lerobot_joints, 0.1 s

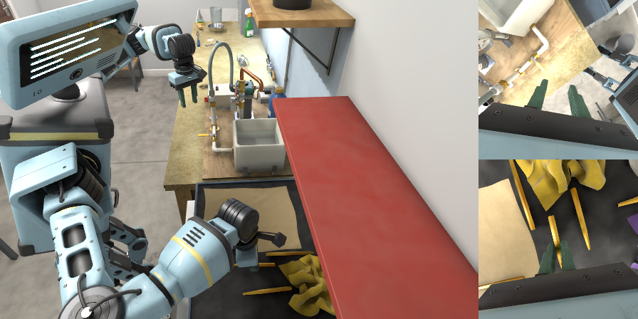R joints 118 91 -102 114 -99 82 -131, 393 -508 44, 18 -9 -98, -42 -91 1, 11. L joints 129 28 -89 102 111 -97 -1, 429 98 210, 0 0 -100, -97 -25 0, 41. Torso joints 473. Base. Camera 201 -816 746, 32 67 -67, 90 -43 0
{"right_j1.pos": 118.2, "right_j2.pos": 90.8, "right_j3.pos": -101.5, "right_j4.pos": 114.3, "right_j5.pos": -99.3, "right_j6.pos": 82.0, "right_j7.pos": -131.0, "right_grip.pos": 10, "left_j1.pos": 129.3, "left_j2.pos": 28.4, "left_j3.pos": -88.8, "left_j4.pos": 101.5, "left_j5.pos": 111.4, "left_j6.pos": -97.2, "left_j7.pos": -0.6, "left_grip.pos": 37, "t1.pos": 473.5, "forward.pos": 0.0, "left.pos": 0.0, "turn_left.pos": 0.0}

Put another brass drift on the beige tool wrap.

{"right_j1.pos": 118.0, "right_j2.pos": 88.8, "right_j3.pos": -100.6, "right_j4.pos": 115.7, "right_j5.pos": -99.9, "right_j6.pos": 84.5, "right_j7.pos": -119.8, "right_grip.pos": 0, "left_j1.pos": 129.3, "left_j2.pos": 28.4, "left_j3.pos": -88.8, "left_j4.pos": 101.5, "left_j5.pos": 111.4, "left_j6.pos": -97.2, "left_j7.pos": -0.6, "left_grip.pos": 37, "t1.pos": 473.5, "forward.pos": 0.1, "left.pos": -0.1, "turn_left.pos": 0.0}
